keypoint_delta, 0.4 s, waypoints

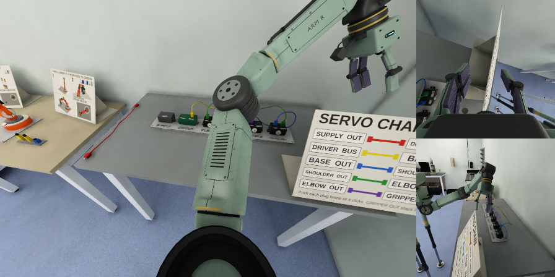R 456 166 383, 52 80 -30, 3 -37 -93, 64. Base. Camera 501, 0 70 72, 100 0 0

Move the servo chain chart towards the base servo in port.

R558547493504493447473473458 B500500500
